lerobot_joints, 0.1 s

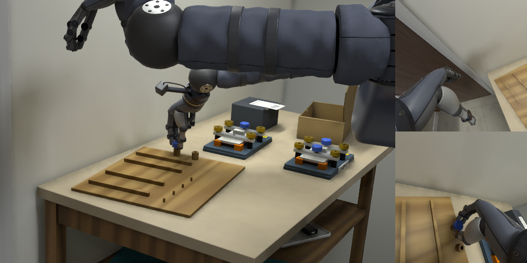R joints 48 52 -63 81 29 -71 84, 597 -429 46, 0 0 -100, 67 -74 0, 21, tips 15 27 124, 23 63 125, 6 63 125, -10 40 59, -21 40 54. L joints 86 12 -67 86 49 -97 62, 611 -3 357, 0 0 -100, -100 0 0, 96, tips 15 12 123, 21 -106 124, 4 -106 125, -13 -107 122, -28 -104 102. Torso joints 751. Base. Camera 72 1142 578, 28 -92 -29, -95 -30 6
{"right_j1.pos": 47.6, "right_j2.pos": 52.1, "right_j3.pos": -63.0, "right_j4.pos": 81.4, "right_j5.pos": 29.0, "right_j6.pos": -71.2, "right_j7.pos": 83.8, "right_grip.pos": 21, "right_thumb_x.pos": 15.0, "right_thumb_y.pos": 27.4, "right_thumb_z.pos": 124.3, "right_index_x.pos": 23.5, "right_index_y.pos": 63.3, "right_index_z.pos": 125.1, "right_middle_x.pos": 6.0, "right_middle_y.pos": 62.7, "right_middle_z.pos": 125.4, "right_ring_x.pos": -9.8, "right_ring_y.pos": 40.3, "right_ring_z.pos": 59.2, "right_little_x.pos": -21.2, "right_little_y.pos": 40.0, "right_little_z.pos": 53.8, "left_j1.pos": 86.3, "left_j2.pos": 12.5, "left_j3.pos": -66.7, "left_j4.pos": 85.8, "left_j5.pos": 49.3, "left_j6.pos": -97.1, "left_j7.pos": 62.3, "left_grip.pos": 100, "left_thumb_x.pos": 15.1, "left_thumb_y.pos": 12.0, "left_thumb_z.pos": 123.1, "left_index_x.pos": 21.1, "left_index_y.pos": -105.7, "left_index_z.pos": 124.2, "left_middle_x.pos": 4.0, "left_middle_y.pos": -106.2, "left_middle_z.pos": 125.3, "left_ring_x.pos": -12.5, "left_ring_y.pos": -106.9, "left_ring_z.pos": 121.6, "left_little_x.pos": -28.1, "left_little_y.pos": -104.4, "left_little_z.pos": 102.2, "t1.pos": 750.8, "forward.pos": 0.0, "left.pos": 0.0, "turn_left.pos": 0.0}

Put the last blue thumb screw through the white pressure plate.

{"right_j1.pos": 48.3, "right_j2.pos": 55.6, "right_j3.pos": -61.5, "right_j4.pos": 85.7, "right_j5.pos": 31.1, "right_j6.pos": -73.5, "right_j7.pos": 82.5, "right_grip.pos": 6, "right_thumb_x.pos": 15.3, "right_thumb_y.pos": 36.1, "right_thumb_z.pos": 122.2, "right_index_x.pos": 22.8, "right_index_y.pos": 59.4, "right_index_z.pos": 124.1, "right_middle_x.pos": 6.1, "right_middle_y.pos": 58.8, "right_middle_z.pos": 123.5, "right_ring_x.pos": -9.8, "right_ring_y.pos": 41.4, "right_ring_z.pos": 57.1, "right_little_x.pos": -20.9, "right_little_y.pos": 40.1, "right_little_z.pos": 53.1, "left_j1.pos": 86.3, "left_j2.pos": 12.5, "left_j3.pos": -66.7, "left_j4.pos": 85.9, "left_j5.pos": 49.3, "left_j6.pos": -97.2, "left_j7.pos": 62.4, "left_grip.pos": 100, "left_thumb_x.pos": 15.1, "left_thumb_y.pos": 12.0, "left_thumb_z.pos": 123.1, "left_index_x.pos": 21.1, "left_index_y.pos": -105.7, "left_index_z.pos": 124.2, "left_middle_x.pos": 4.0, "left_middle_y.pos": -106.2, "left_middle_z.pos": 125.3, "left_ring_x.pos": -12.5, "left_ring_y.pos": -106.9, "left_ring_z.pos": 121.5, "left_little_x.pos": -28.1, "left_little_y.pos": -104.4, "left_little_z.pos": 102.2, "t1.pos": 750.9, "forward.pos": 0.1, "left.pos": 0.0, "turn_left.pos": 0.0}
